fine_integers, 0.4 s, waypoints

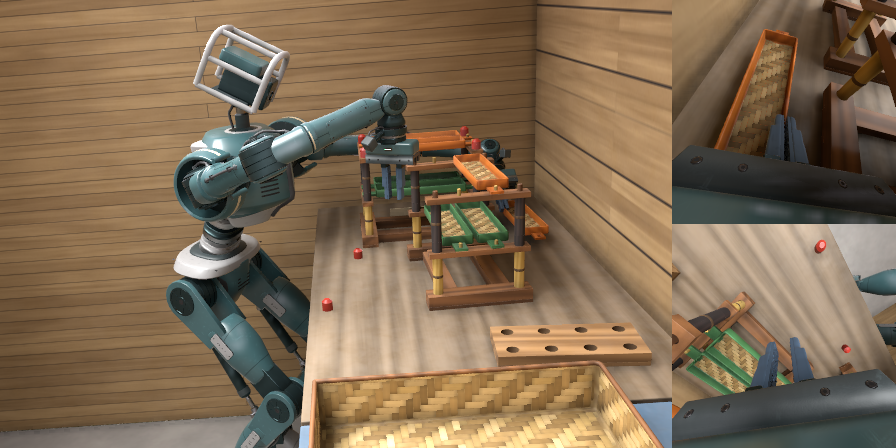R 521 -170 1041, 0 0 -100, -100 0 0, 18. L 651 363 852, 36 -69 -62, -89 -46 0, 3. Base. Camera 1064 -1577 1478, -42 85 -31, 90 42 -8
52081,-16974,104133,-22180,22232,44,1792,65150,36322,85208,21272,-12865,10212,279,0,0,0

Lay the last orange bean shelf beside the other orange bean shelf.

52051,-16984,104126,-22177,22230,43,1792,64991,36203,99807,21249,-12866,10240,47,9,-20,1
